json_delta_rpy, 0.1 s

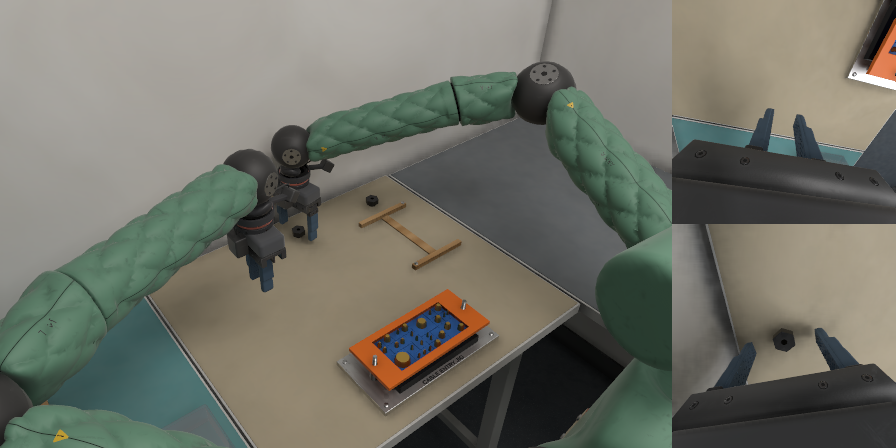R 885 -19 831, 0 0 -100, -98 -19 0, 83. L 666 196 953, 0 0 -100, -100 0 0, 29. Camera -22 534 1653, 64 -47 -61, -60 -80 -1

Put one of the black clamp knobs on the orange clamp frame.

{"right": {"position": {"x": -0.1, "y": 0.0, "z": -2.7}, "grip": 0.49}}
